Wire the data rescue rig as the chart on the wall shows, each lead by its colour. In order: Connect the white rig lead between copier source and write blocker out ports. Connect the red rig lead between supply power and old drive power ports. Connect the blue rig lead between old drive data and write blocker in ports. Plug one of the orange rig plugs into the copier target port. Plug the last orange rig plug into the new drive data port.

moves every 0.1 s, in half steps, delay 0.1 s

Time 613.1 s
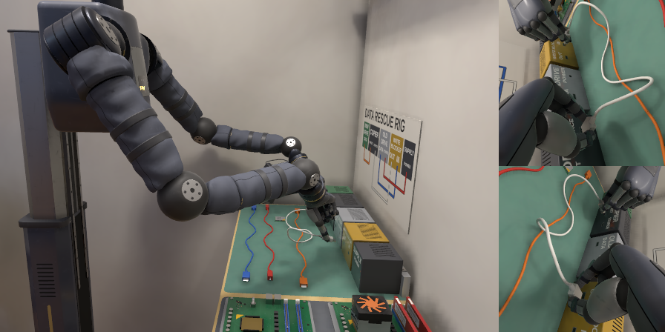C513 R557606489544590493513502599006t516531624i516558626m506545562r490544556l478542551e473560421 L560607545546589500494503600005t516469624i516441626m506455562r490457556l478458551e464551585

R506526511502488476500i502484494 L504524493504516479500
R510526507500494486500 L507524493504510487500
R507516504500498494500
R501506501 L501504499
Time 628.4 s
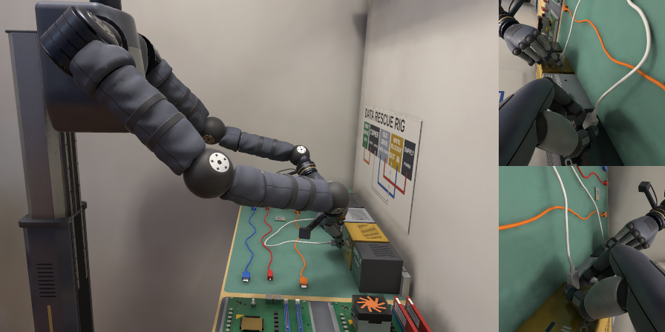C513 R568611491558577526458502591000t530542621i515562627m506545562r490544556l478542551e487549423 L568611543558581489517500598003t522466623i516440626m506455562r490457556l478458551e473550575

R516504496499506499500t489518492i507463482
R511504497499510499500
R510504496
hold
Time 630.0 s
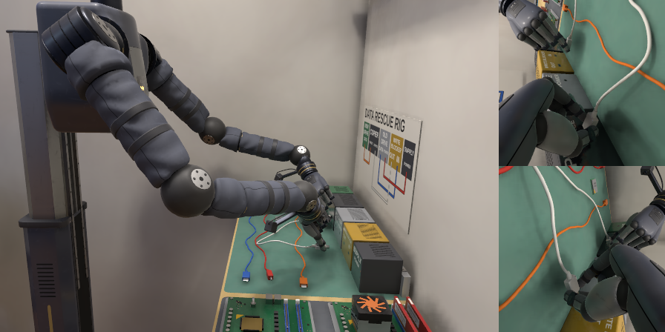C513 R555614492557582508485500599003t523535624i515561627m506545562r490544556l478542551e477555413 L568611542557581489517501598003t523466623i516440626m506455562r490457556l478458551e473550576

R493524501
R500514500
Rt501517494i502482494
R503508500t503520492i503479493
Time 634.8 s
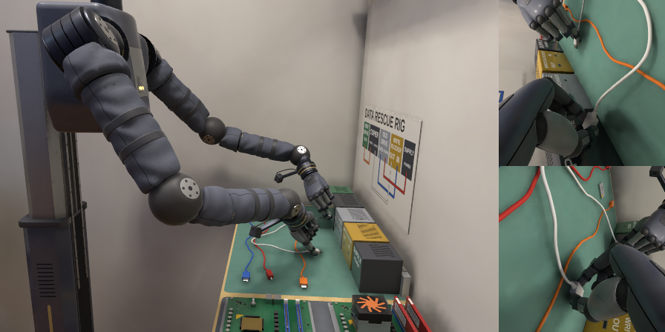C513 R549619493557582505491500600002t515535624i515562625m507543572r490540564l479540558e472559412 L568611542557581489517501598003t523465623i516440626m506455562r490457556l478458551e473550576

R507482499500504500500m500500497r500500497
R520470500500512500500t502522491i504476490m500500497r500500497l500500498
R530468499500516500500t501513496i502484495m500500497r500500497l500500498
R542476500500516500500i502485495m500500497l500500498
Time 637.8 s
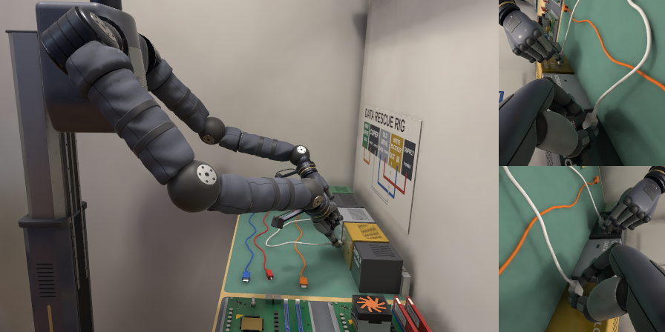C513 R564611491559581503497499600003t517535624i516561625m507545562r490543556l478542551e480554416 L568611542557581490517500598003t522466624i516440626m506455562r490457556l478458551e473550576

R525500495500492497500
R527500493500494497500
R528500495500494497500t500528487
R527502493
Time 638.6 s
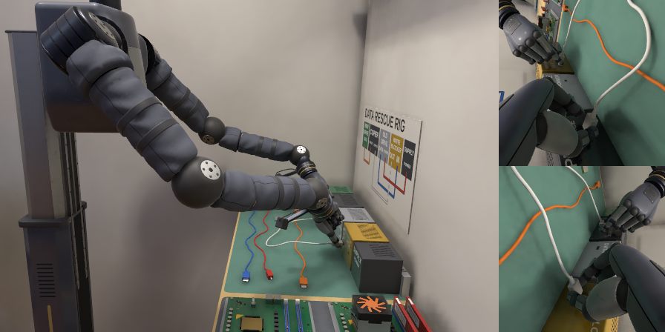C513 R565611491559581506491499600002t521537623i516562626m507545562r490543556l478542551e482552417 L568611542557581490517501598003t522466624i516441626m506455562r490457556l478458551e473550575

R510502499
R511504497501502499500
R511504497
hold
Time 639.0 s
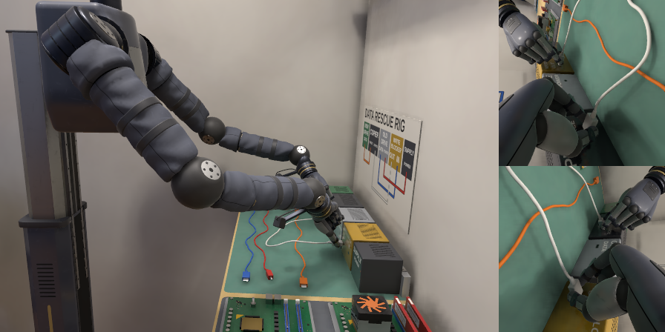C513 R564611491559581504496498600002t520537623i516562626m507545562r490543556l478542551e482552416 L568611542557581490517501598003t522466624i516441626m506455562r490457556l478458551e473550576

Rt499521491i504476490 Lt498479492i505526489
R507502499t500507498i501491498 L506502500t499493498i502509497
R503502500500500500500t500499500i500501500 L500500500t500501500i500499500
Rt500498500i500502500 Lt500502500i500498500
Rt500497500i500503500 Lt500503500i499497500
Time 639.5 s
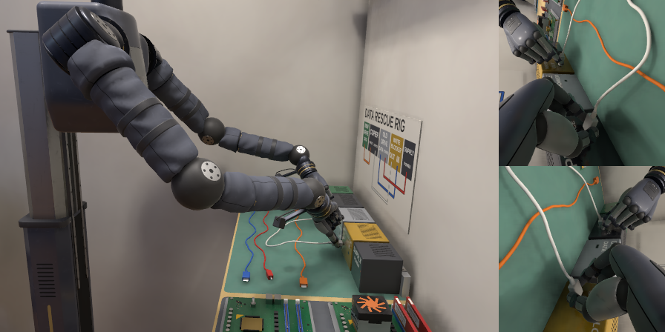C513 R564611491559581504496499600005t520535624i515564626m507545562r490543556l478542551e482552415 L568611542558581490517500599006t522468624i516439626m506455562r490457556l478458551e472550576

Rt500496500i500503500 Lt499504500i499497500
R497500500500502500500t497494500i500503499m500499505r500498504l500498503 L497500500t496507500i499494499m500501505r500502504l501502504
R487504501500506500500i500501499m500498507r500499504l500499504 L487502501500494500500t495505500i500496499m500501504r500501504l500501503
R476506504499510499500t496496501m500498507r500498507l500499504 L476506501500486497500t495501500m500501508r500502507l501502506e460516528
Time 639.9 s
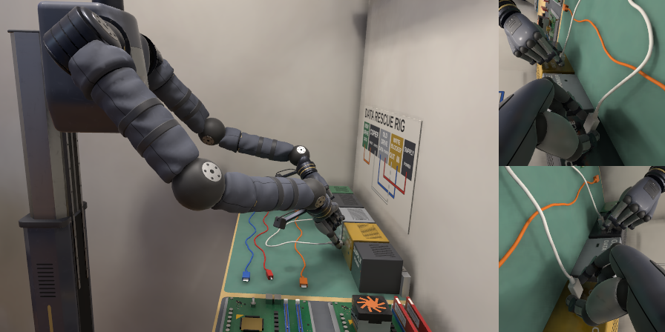C513 R565611491559581503496499600010t520531624i515567626m507545564r490542557l478542551e482552416 L568611542558581489517501599012t521472624i515435626m506455563r490458557l478459551e472551576

R472504505497512497500i500499500m499500506 L470506501500484494500m500500505r500500504l500501503
R473502504497512497500m499500505r500500503l501498504 L470504501499486496500t498499501m500500503r500500503l500500503
R483502503t499500500m500500502r500500502 L482502501500490497500i500501500m500500502r500500502l500500502
Rm500500502r500500502l501499503 Lt499500500m500500502r500500502
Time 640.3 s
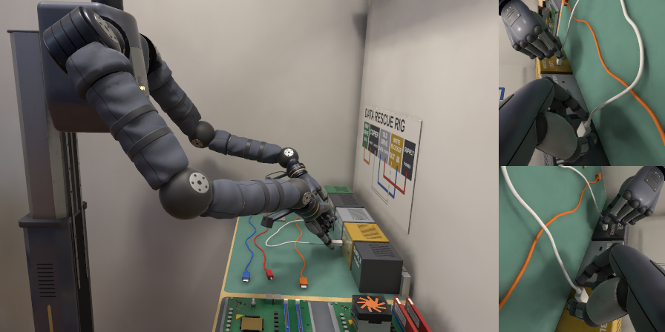C513 R559612492560580497505500600014t516527624i515567625m506543573r490541564l478539557e476557415 L562612543561580496506501600014t516474624i515432625m506456570r490459563l478460557e463554582

Lm500500502
Rr500500501l500500501 Lm500500502r500500501l501500501
R500498500r500500501 Lm500500502r500501501
hold
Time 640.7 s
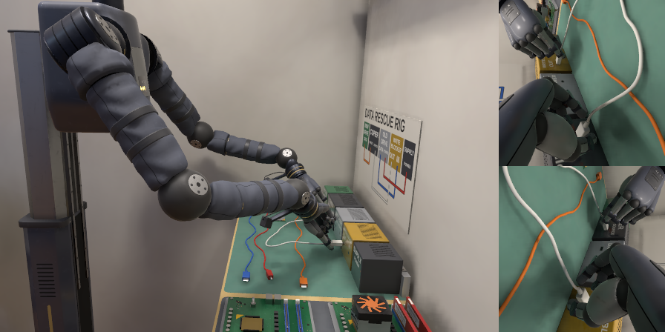C513 R559613492560580497505500600013t515527624i515567625m506543574r490540565l479539559e475557415 L562612543561579497505500600013t515473624i515433626m507457573r490459565l479461559e461555583

hold
L499498499
hold
hold
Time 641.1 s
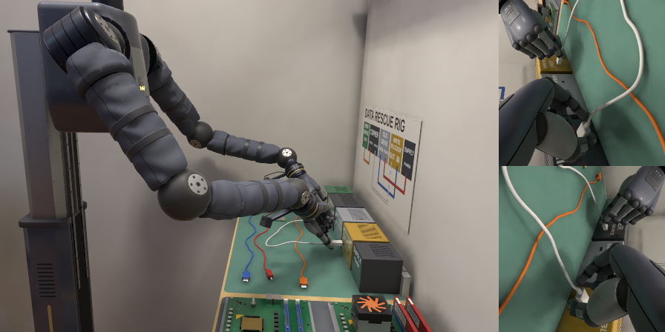C513 R559612492560580497505500600013t515527624i515567625m506543574r490540566l478539559e475557415 L562612543561579497505500600013t515473624i515433626m507457574r490460566l479460559e461555583

hold
R499500501500504500500t500508500i500492500 L499502496500492497500t499493500i500505500
R499500504500508503500t500503499i500497499 L499504493499484493500t499490500
Rt501513496i502488496m500500498r500500498l501500499 L497504494500486494500t500493500i500506500
Rt499503500i500496500m500501500r500499500l501500500 Lt500496500i500506500
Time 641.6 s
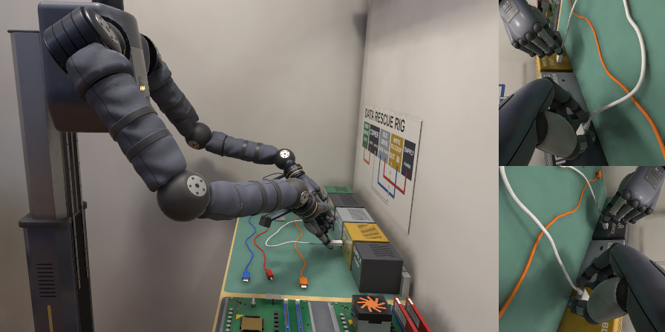C513 R559613492560580496507500600008t515531624i515564626m506543574r490540566l478539559e475558416 L562612542562578499501500600009t515470624i515435626m507457574r490460566l479460559e459556583

R500500500500502500500t499500501i499501501m500500501 Lt501500500i500502500
Rt499497502i499502502r500500501l500500501 L501500501500502500500t501492498i502509497m500500499r500500499
Rt500501501i500499501 L504496504500512508500t502482494i503518493m500500497r500500497l500500498
R501500499500498500500t501511497i502489497m500500498r500501499l500500499 L508492509500522514500t502476490i504523490
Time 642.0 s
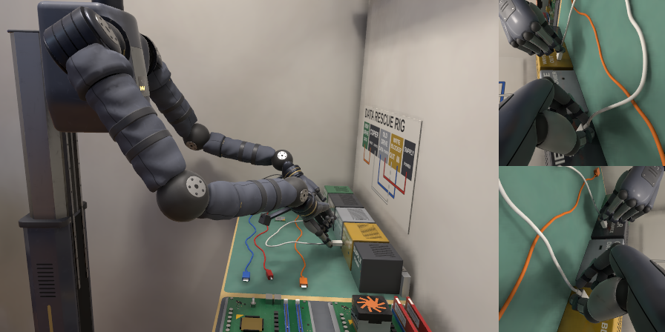C513 R559612492559580494509500600003t515534624i516560625m506543574r490540566l479539559e474558417 L561613542563577502497500600000t515464624i516442625m507457574r490460565l479460559e458556583

R509498494500486503500t500503500i500497500m500500499r500501500l500501500 L513492507500522511500t502480491i504520491m500500497r500500497l501500497
R520496489500476506500t501508497i501492497m500500499r500500499l500500499 L520494503500516506500t502479491i504521490m500500497r500500497
R526496489500476506500t501513495i502487495m500500497r500500497l501500497 L525496500500516500500t500482493i503519492m500500497l501499498
R530498490501480501500t499513495l501500497e537466497 L530496502500516497500t499484494i503517493m500500497r500500497l500500498
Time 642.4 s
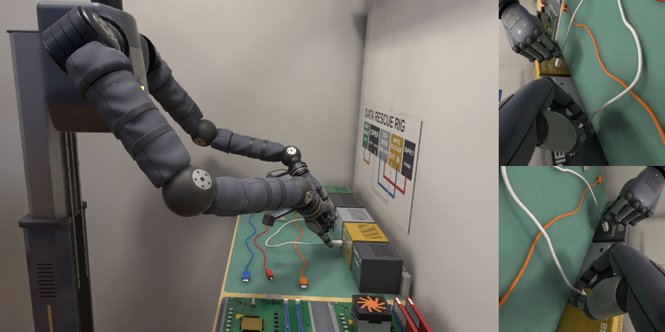C513 R559612492558582500500500600000t517538624i516556625m506543573r490541566l479539559e479554415 L562612543556582493511500599000t518460623i516444625m507456570r490460562l479460556e466552581

R538500490501484499500t498513496i502486495m500500497r500500497e530472504 L538498502500516497500t498487495i503515494m500500497l500500498
R544500490500488497500t498514495m500500497r500500497l500500498e525480511 L542498500499514499500t497490496i502513495m500500497r500499497l500500498
R545500492500494497500t497513495m500500497l500500498 L544498499t496492497i502511496m500500497l500499498
R547500490t496511496i502486495m500500497r500500497l500501498 L545502495t495493498i501510497m500500497r500499498l500499498
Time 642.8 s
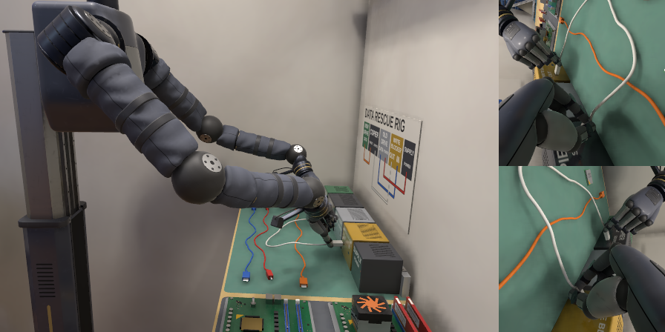C513 R560612491556583507486500599000t520540623i516556625m506544570r490540562l479539556e484549414 L563611544555583487523500597000t522459623i517443625m507456566r490460559l479460553e473549577

R547502490t495509497i502488496m500500497r500501497l501501498 Lm500499498r500499498
R542502492501504496500t495507498i502489497m500500497l500501498 L537504495i500511496l500499499
R525504497500510497500t495506498i501490497m500500497r500501498l500501498 L520506494500492497500t493494498m500499499r499499499
R513504499500516497500t494504499i501491497r500501498 L510506493500484497500t493496499i500509497r499498499
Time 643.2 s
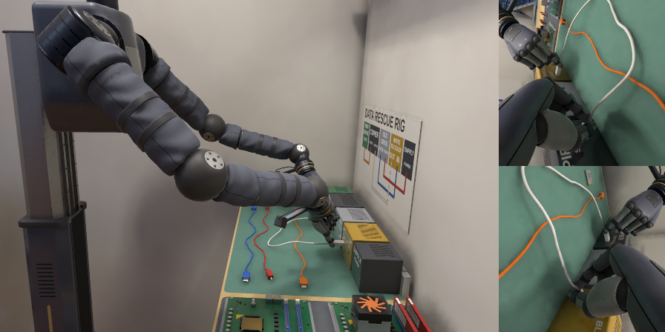C513 R561611491556583508486500599000t522541623i517557626m506544566r490541558l479540553e485549415 L564611544554583486524501597000t523458623i517443625m507456563r490459556l478459551e474548576

R513504499t494503499i500493498m500501499 L510504496
R514504497501506499500t495502499i500495498m500501501r499501500l500500501 Lt495495498i501507498r500499500
Rt495501500i500496499m500500502r499500502l500500502 L514502497500498497500t495496498i501506498m500500501
Rt495500500i500497499m500499503r500500503l500499503 Lt495497499i500505499r500500501
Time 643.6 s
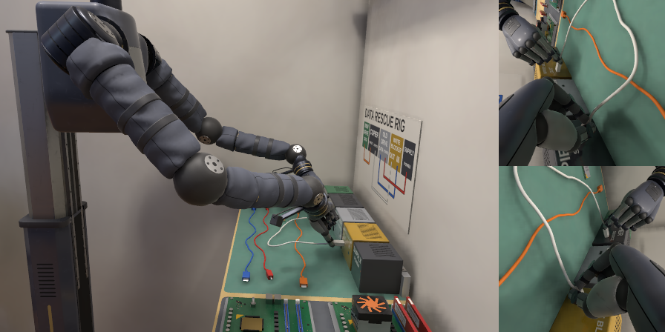C513 R561611491556582504493500600000t520540624i516557626m507545564r490542557l478541552e484550413 L564611543556582490518500598000t521460624i516444625m507455563r490457556l478458551e470551579

Rm500499503r500499503 Lm500500502r500501502l501501501
R514504497t496500500m500500503r500499503l501499502 L511502497499498499500t496493498i501508497r500500501
R506504500500514500500t496499500m500500503l501499502 L504504496499486499500t496494498i501507497m499500500
R496504504500526500500i501498499r500500502 L494504494500476500500t496496499i501505499
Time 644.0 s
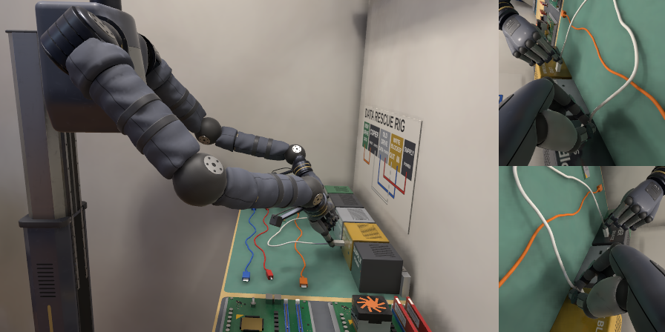C513 R561611491557582504493500600000t519540624i516557625m507544568r490541561l478540555e483550413 L564611543556582490517500599000t520461624i516445625m507455564r490458557l479459552e469551580

R494504503500520497500m500500502 L493504496500480500500t496497499i501504499m500501501r500500501l500500501
Rt498502500i500497500r500500501l500500501 Lm500501502r500501501
Rt500505499i501494499 Li500503499m500501503r500501502l500500502
Rt500508498i501491497m500500497r500501497l500501498 Lt499497499i500502499m500500503r500501502
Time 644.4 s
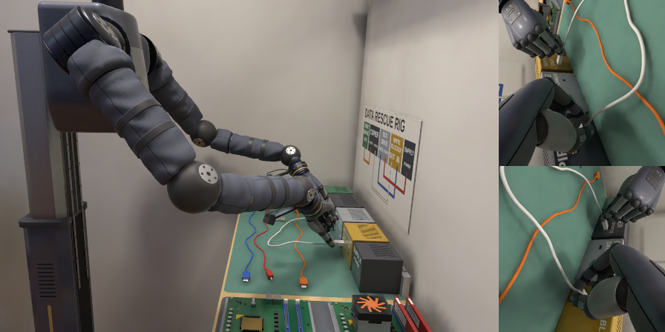C513 R560612492557582497505500600000t516538624i516557625m507544571r490541563l479539557e480553413 L563611543557582497505500600000t516462624i516444625m506456565r490458558l478459553e464553582

Rt500506498i501493497r500500497 Lt499498500m500500503r500501503l501501502
Rt500504499i501495499m500500497r500500497 Li500501500m500500503l501501502
Rt500503499i501496499m500500499r500500499 Lr500501503l501501502e496510487
Rt500502499m500500501r500500501l501500501 Lt500499500m500500502l500500502e493520473
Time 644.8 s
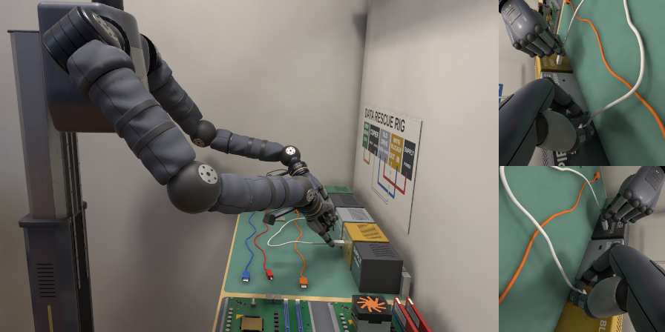C513 R560612492557582497505500600000t516539624i516556626m507544568r490541560l478540555e480553414 L563611543557582497505500600000t515462624i516444625m506456569r490459561l479460555e464553582

Ri500497499m500500502r500500502 Lt500498499m500500502r500500502e492524463
Rm500500502r500500502l500499502 Ll500500501e493524459
Rt500502500i500498499m500500502r500500502 Le495522458
Rm500500502 Lm500500501r500500501l500500501e496520456
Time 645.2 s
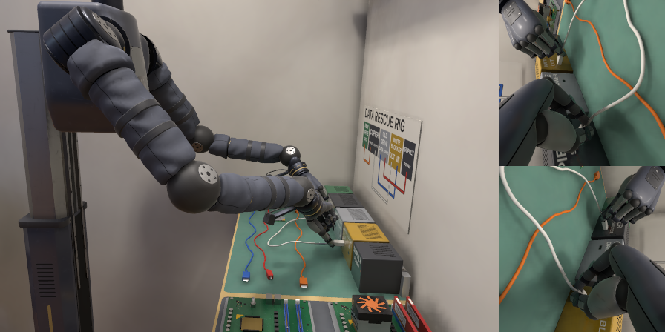C513 R560612492557582497505500600000t515538624i516556626m507544569r490541561l479540555e480553414 L562611543557582497505501600000t515462625i516444626m506456571r490459563l479460557e462558575

Rr500500502l501500501 Lt500498500e499518456
Rm500500501 Le500512466
Ri500498500m500500501
Rt500501500l500500501
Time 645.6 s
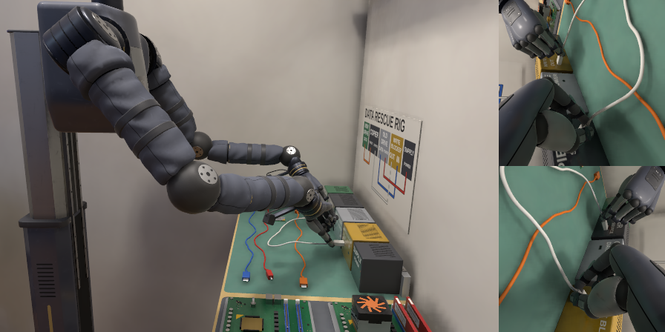C513 R560612492557582497505500600000t515538624i516557625m507544571r490541563l479539557e480553414 L562611543557582497505501600000t515463625i516444626m506456572r490459564l478460558e462562566

hold
Rr500499501
Rt500502499
Rt500501499i500499499m500500501 Lt500499500i500500499m500500501
Rt500495500i500504500m500500502l500500501 Lt500504500i500495500r500500501l501501501
Rt500490500i499508500r500500501 Lt500509500i499491500m500500502r500500502l500500501
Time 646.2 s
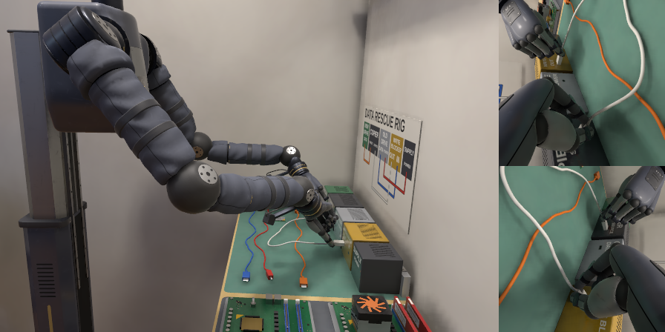C513 R560612492557582497505500600000t515538624i516557626m507544572r490540565l479539558e480553414 L562611543557582497505500600000t515463625i516444625m506456573r490459564l478460558e462562566

Rt500490500i499509500 Lt500510499i499490500l500500501
Ll500500501
hold
hold
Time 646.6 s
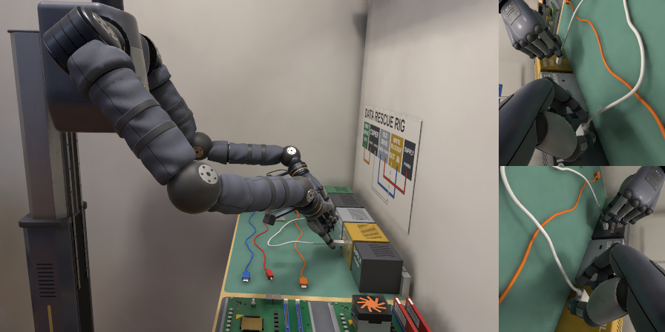C513 R560612492557582497505500600012t515528624i515566626m507544574r490540566l478539559e480553414 L563612543557582497505500600012t515472624i515434625m506456574r490459566l478461560e462562566

hold
R494490500500502500500 L494490503500498500500
R486476497500506500500 L484474507500494500500
R476470493500514503500 L474466514500486500500
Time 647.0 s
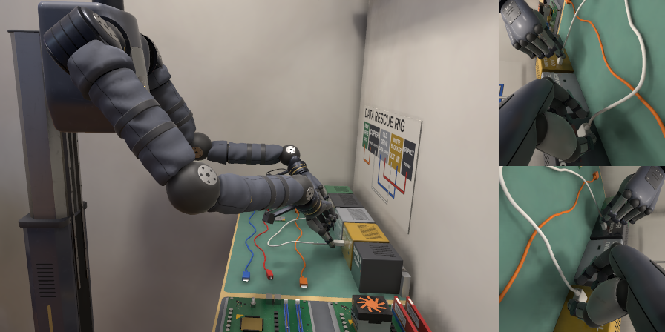C513 R559610492557582496506500600013t515527624i515566626m507544574r490540566l478539559e479553413 L562610543557582498504500600013t515473624i515433625m506456574r490459566l479461560e461562566

R472470488500524500500 L470470518500474500500
R470474484500532500500 L469476522500466500500
R469478483500534500500 L469478525500464500500
R469482480500534500500 L469482528500462500500
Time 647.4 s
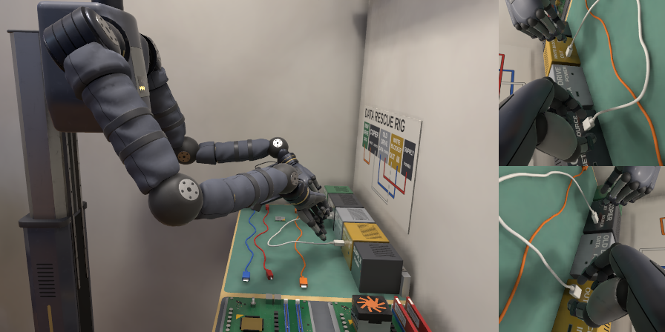C513 R553604488555582486525500597013t515527624i515566626m507544574r490540566l478539559e472559412 L555604548556582509484500599013t515473624i515433625m506456574r490459566l479461560e451566569

R468484479499534499500 L469486528500462500500e446520483
R466486480499534499500 L469488528500464500500e451520476
R466488480500534500500 L470490529500464500500
R468492479499534501500 L469492531500464500500e458512483
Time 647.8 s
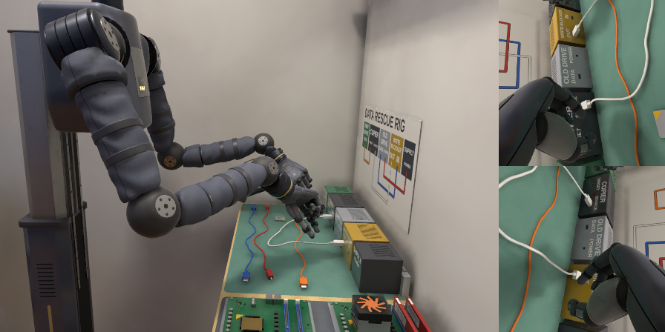C513 R547601484551582474546500589013t515527624i515566626m507544574r490540566l478539559e461565414 L549601554552582522460501592013t515473624i515433625m506456574r490459566l479461560e439570566

R469494477497532500500 L470494532501464499500e458506494
R468494476499534499500 L470494532503464500500e460504500
R466494477500534500500 L469496531501464501500e465504498
R468496476500534500500e474510511 L469496531500462500500e468504496
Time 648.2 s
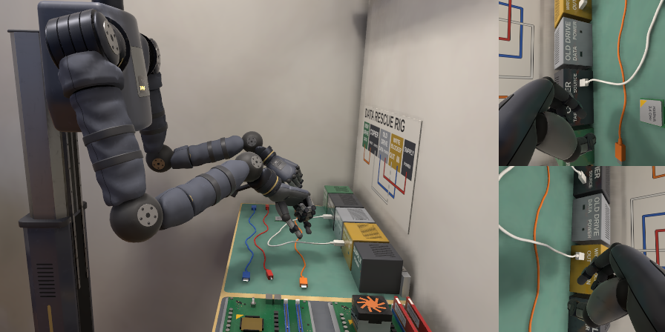C513 R539600478541582461569500572013t515527624i515566626m507544574r490540566l478539559e452570418 L542599562543582538434500575013t515473624i515433625m506456574r490459566l479461560e430572564

R468498476497534500500e489504500 L470498532500462500500e469504494
R468500473497532500500e496500496 L471500531500464500500e475504491
R469502474500532500500e497500494 L473502532500464500500e476502490
R468502476500534500500e493502501 L471504534500464500500e479502490
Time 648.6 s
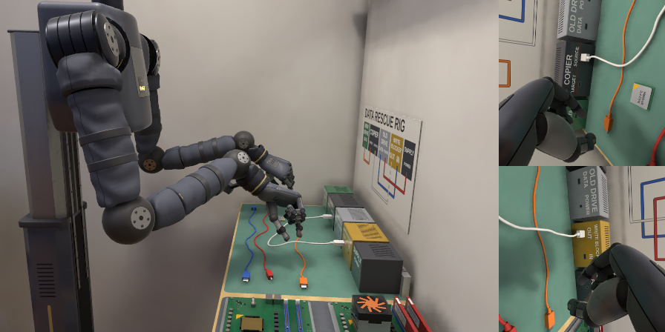C513 R531599472531582452585500553013t515527624i515566626m507544574r490540566l478539559e448571419 L534599570531582548416500555013t515473624i515433625m506456574r490459566l479461560e424573563

R468504476499534501500 L471504534500464500500e482502490
R469506474499534501500 L471506534501464501500e485502490
R470510476500534500500 L471508534501464501500e489502491
R472514477500534500500 L471514531500462500500e489500491
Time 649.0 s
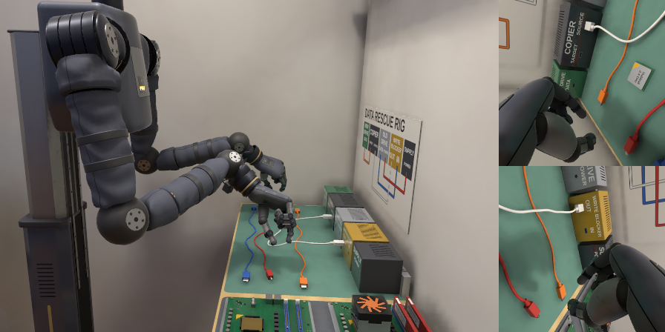C513 R524600466517582446595500530013t515527624i515566626m507544574r490540566l478539559e445572421 L528600578517582554405500530013t515473624i515433625m506456574r490459566l479461560e420573561

R472520477499532501500 L473520530500462500500e493500493
R480520480499528501500 L481520524500470500500e499502493
R490520490500522500500 L491520514500478500500e504502493
R497514497499512499500 L497514506501486501500e507500496
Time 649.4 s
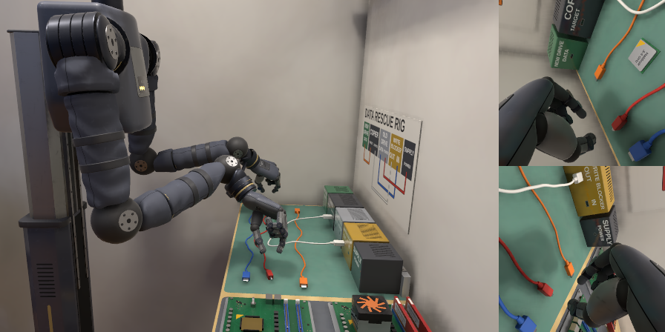C513 R518604461504582443600500508013t515527624i515566626m507544574r490540566l478539559e441574425 L522604584504582557400500506013t515473624i515433625m506456574r490459566l479461560e418574559

hold
hold
L500500500
hold
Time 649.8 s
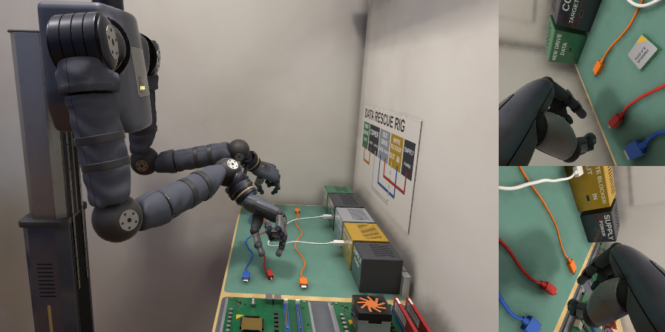C513 R518606461503582442600500504013t515527624i515566626m507544574r490540566l478539559e440574427 L522605584501582557400500501013t515473624i515433625m506456574r490459566l479461560e419574559

R500500500
hold
R499498499
L501500501
hold
L500500500
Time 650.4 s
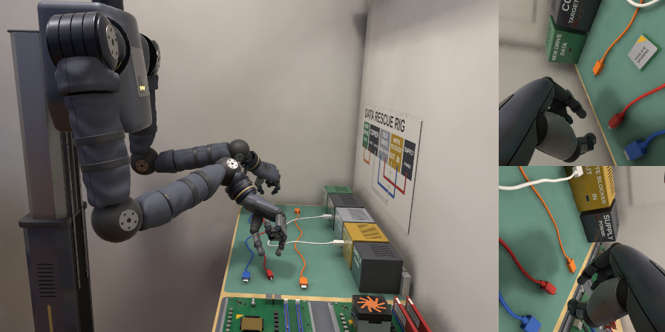C513 R518605461503582442600500505013t515527624i515566626m507544574r490540566l478539559e440574427 L522605584501582557400500501013t515473624i515433625m506456574r490459566l479461560e419574559

hold
R500504500501498501500 L500504497
R497524500501490501500 L500524494e494498514
R497544500500484500500 L500542494499502499500e491496525
R497552500500482500500 L500552497500504500500e491496517
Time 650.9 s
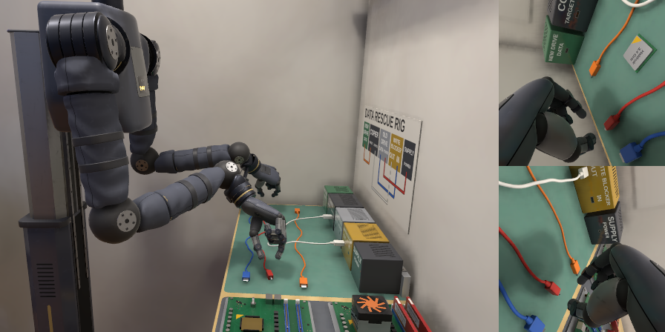C513 R518609461505582443600501509013t515527624i515566626m507544574r490540566l478539559e440574425 L522609583501582557400500502013t515473624i515433625m506456574r490459566l479461560e419573560

R497548500500484500500 L499550499e496500501
R499538499 L499538499e497500497
R500526500 L499526499e499500496
R501512501 L500512500
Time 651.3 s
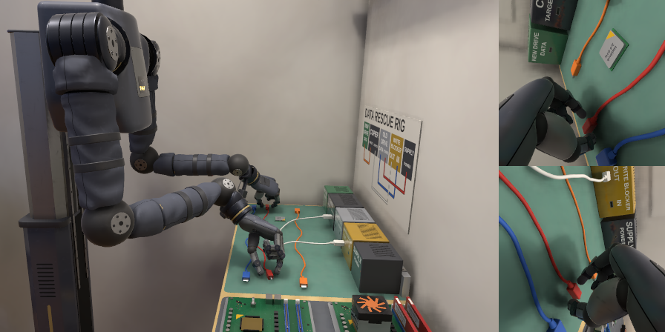C513 R518618461510582443598501518013t515527624i515566626m507544574r490540566l478539559e438573421 L522618583502582557400500503013t515473624i515433625m506456574r490459566l479461560e418573562

hold
Lt501497500i501503500m500500499r500500499
L500504500500500500500t501492498i501508498m500500497r500500497l500500498
Lt502486497i502513497l501500497
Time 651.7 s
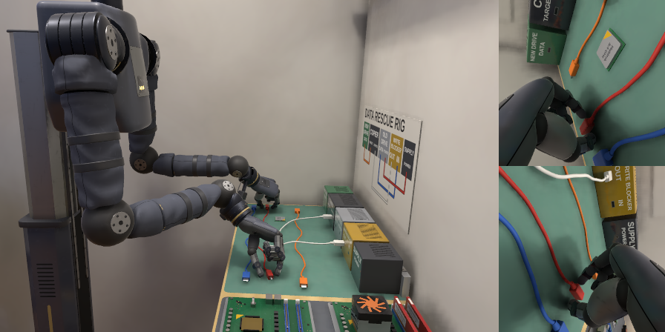C513 R518619461510582443598500518013t515527624i515566626m507544574r490540566l478539559e438573422 L522619583502582557400500503012t515472624i515434625m506456574r490459566l479461560e418573561

L500504500t501490498i501510498m500500497r500500497
Rt501505500i501495500 Lt501493498i501507498m500500497r500500497l501499497
Lt502483494i503517493m500500497r500500497
Rt501505500i501494500 Lt503477490i504522489m500500497r500500497l500500498
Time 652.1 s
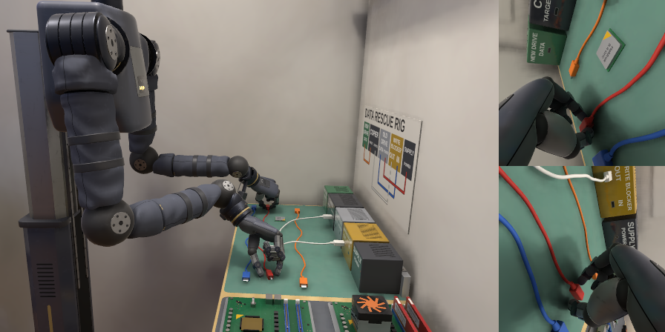C513 R518619461510582443598500518011t515529624i515565626m507544574r490540566l478539559e438573422 L522619583502582557400500503001t515465622i516441624m507456570r490459562l479460556e418573561

Rt500504500i501492499 Li504522490m500500497r500500497l500500498
Rt500504500i501492499 Lt503477490i504524489m500500497l500500498
Rt500504500i501492499 Lm500500497r500499497l500499498
Rt500504500i501493500 Lm500500497l500499498
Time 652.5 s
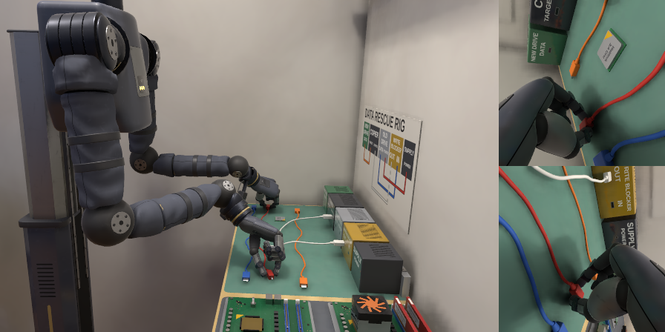C513 R518619461511582444598500518004t515534624i515561626m507544574r490540566l478539559e438573422 L522619583502582557400501503000t514463622i516442623m507456566r490459559l479460553e418573561

Rt500500499i501495499 L499502501m500499498
Rt501512496i502486495m500500499r500500499l501500499 Lt505476490m500499498r499499499l500499499
Rt503523491i505475489m500500497r500500497l501500497
R497502497500498503500t504530487i506469484 L499498501
